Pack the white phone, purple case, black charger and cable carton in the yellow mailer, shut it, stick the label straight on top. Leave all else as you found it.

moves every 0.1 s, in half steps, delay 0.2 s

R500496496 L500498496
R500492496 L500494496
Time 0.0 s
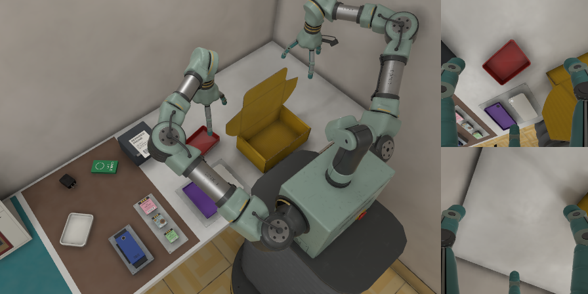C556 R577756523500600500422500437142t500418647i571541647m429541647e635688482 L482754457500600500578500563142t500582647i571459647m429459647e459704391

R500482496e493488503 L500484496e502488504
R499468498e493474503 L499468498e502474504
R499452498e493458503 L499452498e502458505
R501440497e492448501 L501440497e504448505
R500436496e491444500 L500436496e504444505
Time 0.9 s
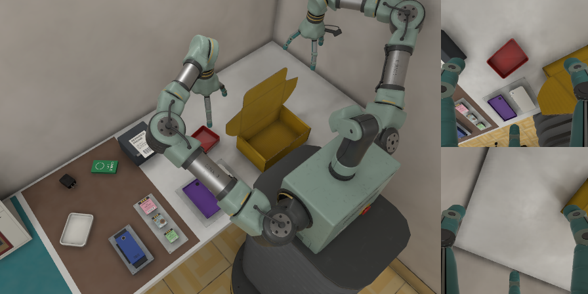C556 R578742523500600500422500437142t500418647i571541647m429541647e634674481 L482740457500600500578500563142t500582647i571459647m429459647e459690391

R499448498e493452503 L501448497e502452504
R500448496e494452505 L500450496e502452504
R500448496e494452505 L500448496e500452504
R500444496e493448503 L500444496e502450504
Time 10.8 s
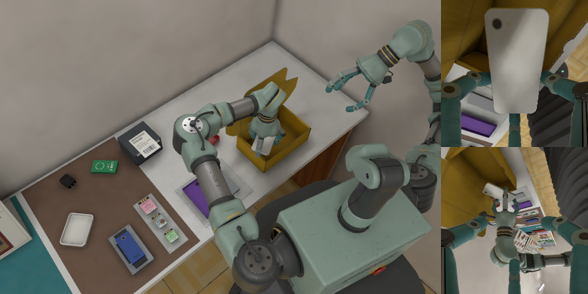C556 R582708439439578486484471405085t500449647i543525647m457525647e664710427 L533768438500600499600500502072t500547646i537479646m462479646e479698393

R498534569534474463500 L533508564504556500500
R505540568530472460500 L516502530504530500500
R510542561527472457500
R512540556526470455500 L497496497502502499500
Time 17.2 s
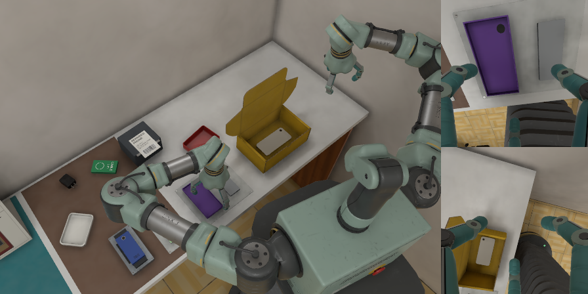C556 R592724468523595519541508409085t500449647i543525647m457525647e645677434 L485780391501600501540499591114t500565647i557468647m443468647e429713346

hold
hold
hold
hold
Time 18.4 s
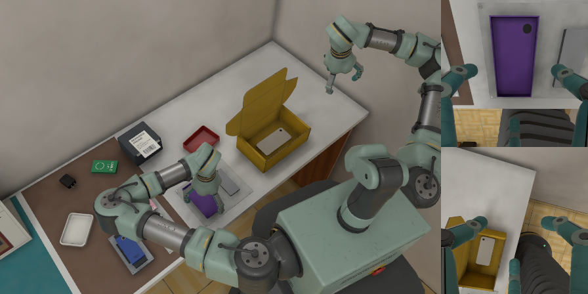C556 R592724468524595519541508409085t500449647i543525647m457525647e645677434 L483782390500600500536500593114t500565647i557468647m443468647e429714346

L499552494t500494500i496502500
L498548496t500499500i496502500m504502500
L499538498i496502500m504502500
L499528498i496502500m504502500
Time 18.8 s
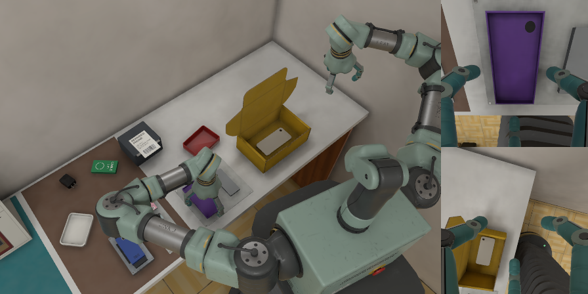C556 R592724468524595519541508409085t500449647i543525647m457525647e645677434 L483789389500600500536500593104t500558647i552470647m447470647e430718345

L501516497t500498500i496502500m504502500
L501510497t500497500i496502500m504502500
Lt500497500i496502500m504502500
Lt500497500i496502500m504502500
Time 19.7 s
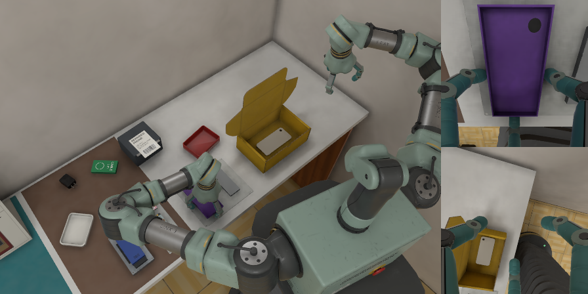C556 R592724468524595519541508409085t500449647i543525647m457525647e645677434 L483794389500600500536500593086t500553647i544475647m457475647e430721345

Lt500495500i495502500m504502500
Lt500499500i498501500m502501500
Lt500495499i492505499m508504499
Lt500490499i487508498m513508498
L499498498t500488498i485509497m515508497
L499494498t500486498i484511497m513507497
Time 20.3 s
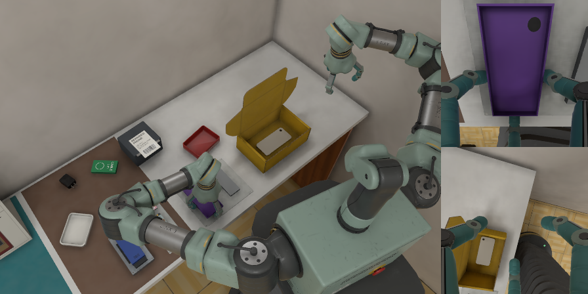C556 R592724468524595519541508409085t500449647i543525647m457525647e645677434 L483794389500600500536500593079t500549647i540476646m461477647e430721345

L501486497i485513497m507504499
L506464499t500487498i486515496m505502499
L514442502500504500500i488515497
L539426513502520499500
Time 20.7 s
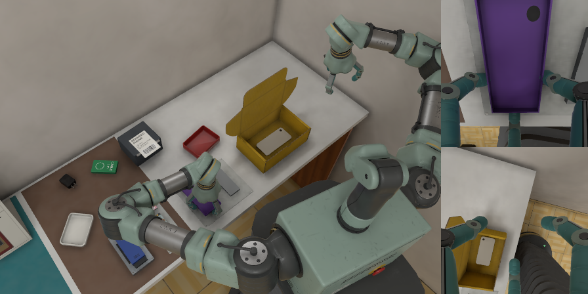C556 R592724468524595519541508409085t500449647i543525647m457525647e645677434 L483792389500600500536500593071t500548646i537475646m468482646e430720345

L567420522500538500500t500488498i489516496
L589424536500550500500
L596430546501554502500i489517496
L593444559500558500500
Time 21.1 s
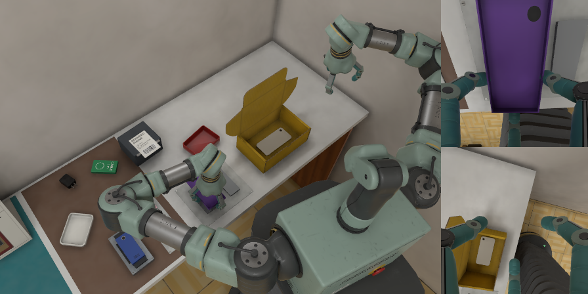C556 R592724468524595519541508409085t500449647i543525647m457525647e645677434 L491780392500600500548500588071t500548646i538476646m468481645e434712355

L589458569500562500500m503502499
L580472580500564500500
L576484589500566500500
L573490597502568499500m502501500
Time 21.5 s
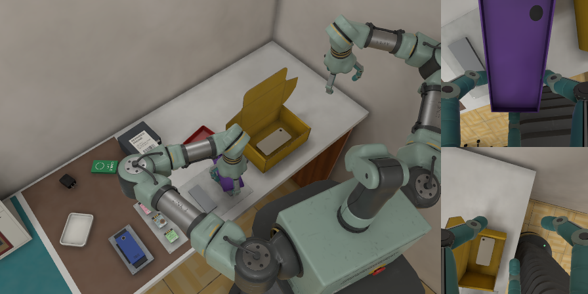C556 R592724468524595519541508409085t500449647i543525647m457525647e645677434 L507771403500600500576500565071t500549646i539477646m469482645e447705372

L573494603502568499500
L573496603502568499500
L574496605502568499500
L572496606502568499500
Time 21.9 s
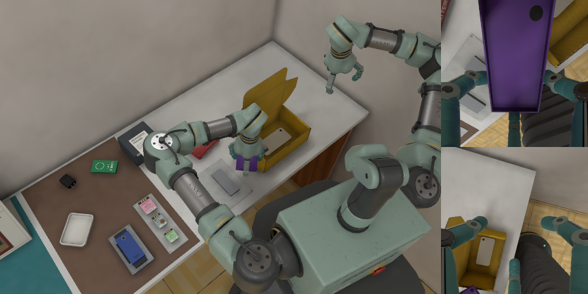C556 R592724468524595519541508409085t500449647i543525647m457525647e645677434 L520770421500600499595500530071t500549646i539477646m468481645e463700385

L571498604502568499500e615500551
L571496604502570499500t501487498m501501500e624504545
L568496596502566499500e627510539
L549496568502546499500
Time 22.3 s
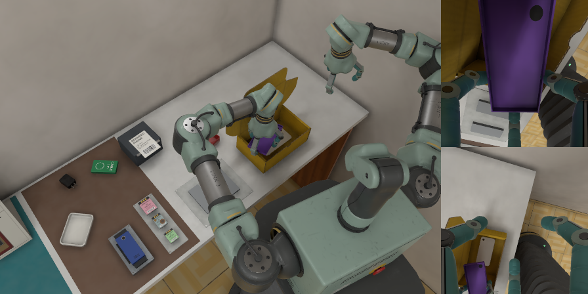C556 R592724468523595519541508409085t500449647i543525647m457525647e645677434 L533770439500600499599500490071t500549646i539477646m468481646e483699395

hold
hold
hold
L496496495504500498500
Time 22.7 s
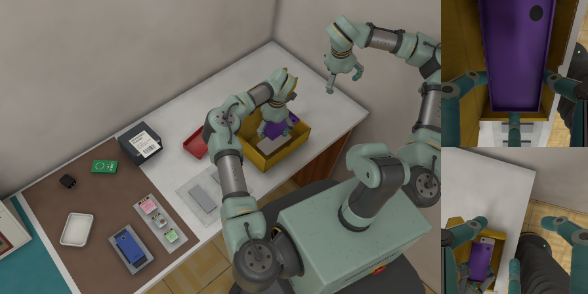C556 R593724469523595519541508409085t500449647i543525647m457525647e644677434 L541770451500600499594500465071t500549646i539477646m468481646e495700398

hold
hold
L501498497
L501504497
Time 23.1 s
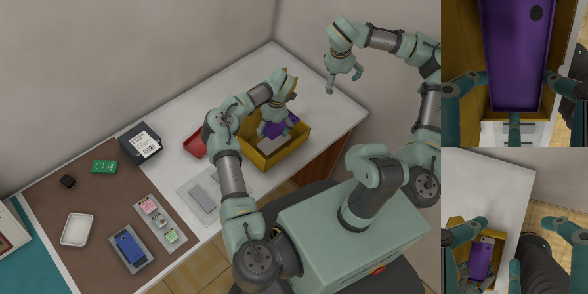C556 R592724468524595519541508409085t500449647i543525647m457525647e644677434 L540770451501600501594500465071t500549646i539477646m468481646e494700398

L498536496498500501500
L497574497
L497602497
L498604496501500502500
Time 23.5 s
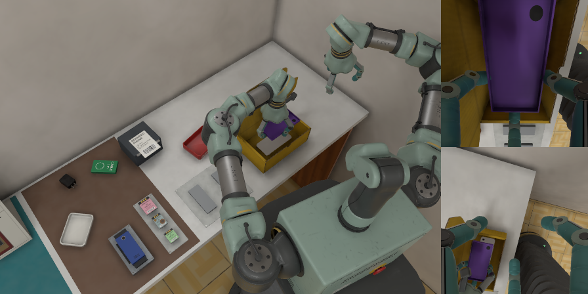C556 R592724468523595519541508409085t500449647i543525647m457525647e644677434 L540773451500600500594500465071t500549646i539477646m468481646e495703398

L498582496
L500554496
L498526496
hold
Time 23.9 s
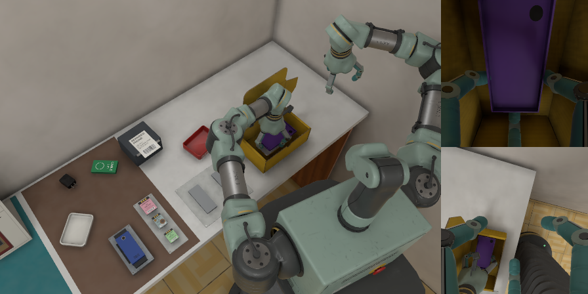C556 R592724468523595519541508409085t500449647i543525647m457525647e644677435 L540790451499600499594500465071t500549646i539477646m468481646e498714398

hold
hold
Lt501487498m500501501
Lt501490499i490510498
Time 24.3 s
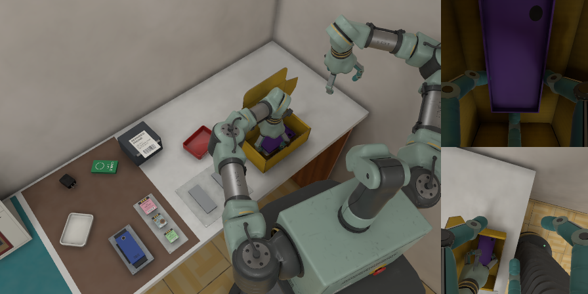C556 R592724468523595519541508409085t500449647i543525647m457525647e644677435 L540792451499600500594501465071t500549646i539477646m468482645e498714398

L498506496t500497500i497504500
L500508496t500501500i501500500m500499500
Lt500502500i502499500m498498500
Lt500503500i503499500m497498501
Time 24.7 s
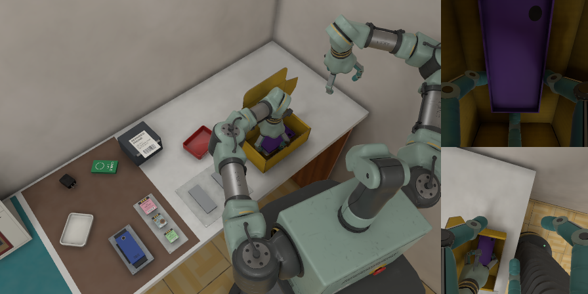C556 R592724468523595519541508409085t500449647i543525647m457525647e644677435 L540792451499600499594501465072t500550646i540477647m468482645e498714398

L498502496t500504500i503499500m495497501
L498492496t500511500i510495500m480488503
L498458496t500508500m475486502
L498420496t500504500i507496500m479488501
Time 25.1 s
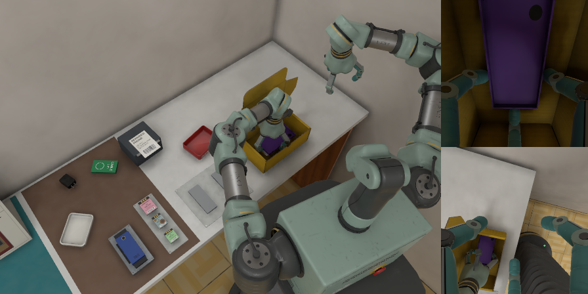C556 R592724468523595519541508409085t500449647i543525647m457525647e644677435 L540792451499600499594501465078t500554646i543475647m467481644e498714398

L498386496m494497500
L498380490500502500500m502501500
L484390474497506503500
L466404454495510509500
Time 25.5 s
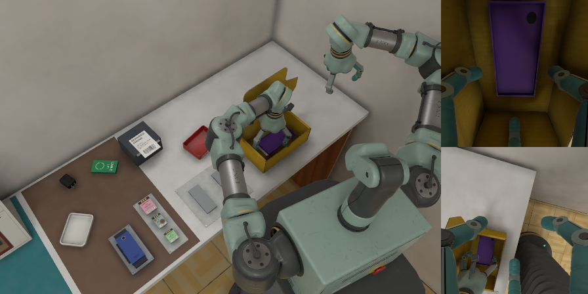C556 R592724468524595519541508409085t500449647i543525647m457525647e644677434 L540779451499600500594501465106t500560647i551471647m445469646e495703398

L445420433491514515500
L433430416491518519500e441434476
L427436408490520522500
L426438404490520522500
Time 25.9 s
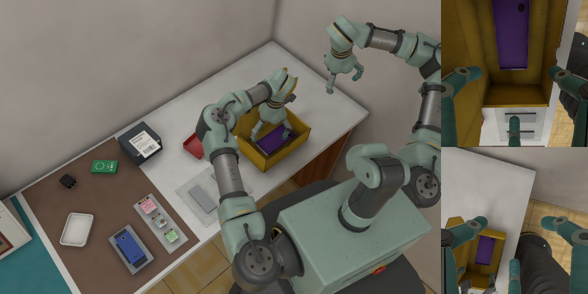C556 R592724468523595519541508409085t500449647i543525647m457525647e644677434 L534763443493600498591505459104t500560647i551471647m448470646e486690395

L426438404488520523500
L426438404488520523500
L426440404488520523500
L426440404490520522500
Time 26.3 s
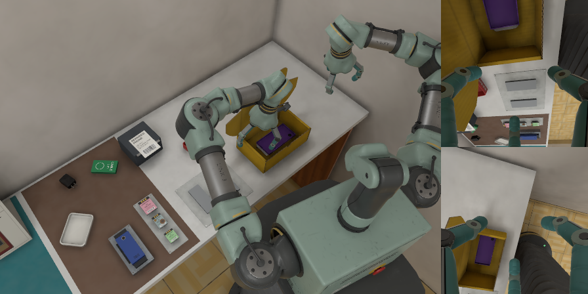C556 R592724468523595519541508409085t500449647i543525647m457525647e645677434 L521753427480598494584514447104t500560647i551471647m448470646e476677389

L424440405488520523500
L424438405488520523500
L426438404488520523500
L426438404490520522500e466438439
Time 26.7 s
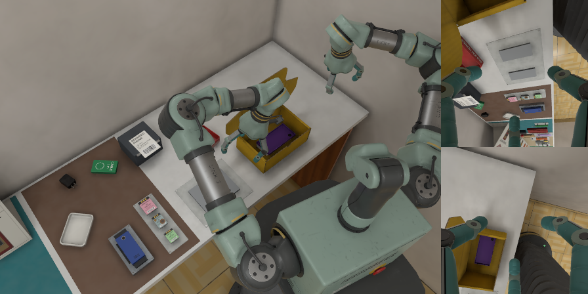C556 R592724468523595519541508409085t500449647i543525647m457525647e645677434 L508742411466594492574521436104t500560647i551471647m448470646e469664379

L426440404490520522500
L426440404490520522500
L426440404488520523500
L430442409489518520500
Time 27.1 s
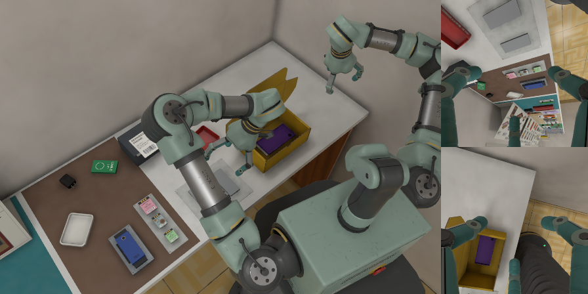C556 R592724468523595519541508409085t500449647i543525647m457525647e645677434 L494732395453588492562527427104t500560647i551471647m448470646e463653368

L450458435491512515500
hold
hold
hold
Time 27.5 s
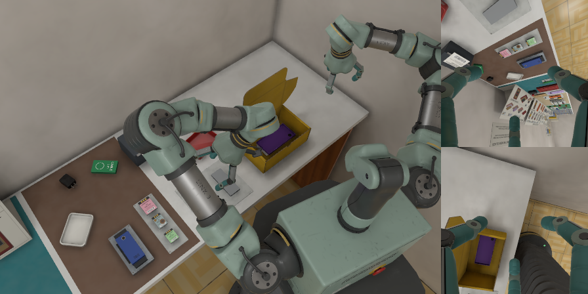C556 R592724468523595519541508409085t500449647i543525647m457525647e645677434 L483723381443582493552529419104t500560647i551471647m448470646e460645357

hold
hold
hold
R500494496 L498498495
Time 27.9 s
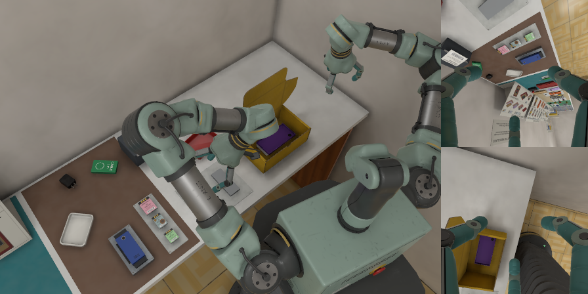C556 R592724469523595519541508409085t500449647i543525647m457525647e645677435 L483723381443582492551528419104t500560647i551471647m448470646e460645357

L498498495
R501496497
hold
hold
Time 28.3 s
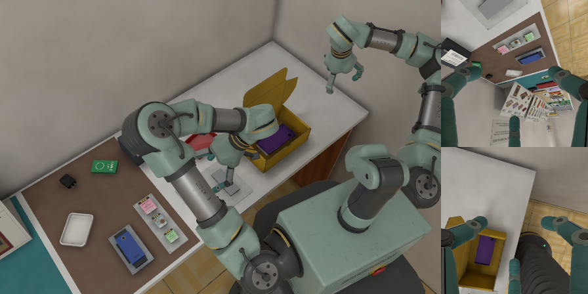C556 R592724468523595519541508409085t500449647i543525647m457525647e645677434 L483723381443582492551528419104t500560647i551471647m448470646e460645357

B499502497
B495509489
B490519477
L495498489 B485529465
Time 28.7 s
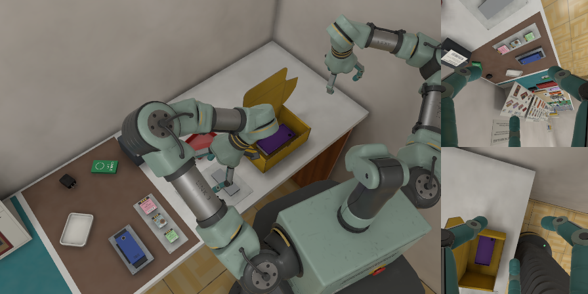C556 R594725468524595518540508409085t500449647i543525647m457525647e645677432 L483723381442581493550528418104t500560647i551470647m448470646e459645357

B481538454
B478547444
B475554436
B473559430
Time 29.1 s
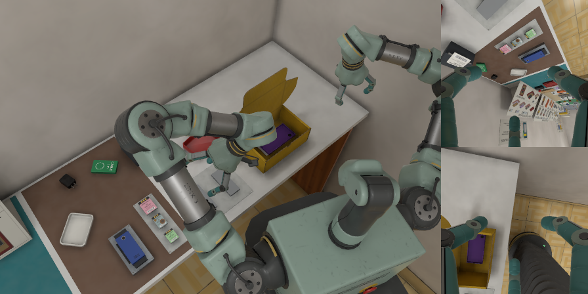C556 R601724449526595516528508404085t500449647i543525647m457525647e647676408 L480723377442582500540529413104t500560647i551471647m448470646e453645356

B472561427
B472562425
B472562425
B473560428
